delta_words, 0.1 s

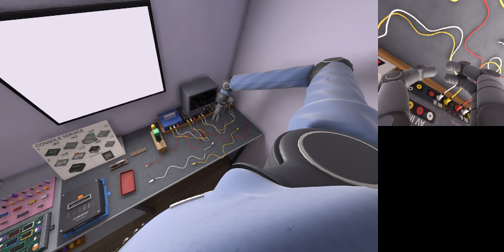R 243 816 723, 2 99 14, -52 13 -85, 16, tips 0 -20 158, 15 19 160, -15 19 160. Base. Head -29 52. Camera 926, 0 79 62, 100 0 0

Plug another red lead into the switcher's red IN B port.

R left 55 down 2 near 38 tipnear 1 ccw 5 tipleft 1 open 1t500500500i500501500m500500500 B500500500 E499500
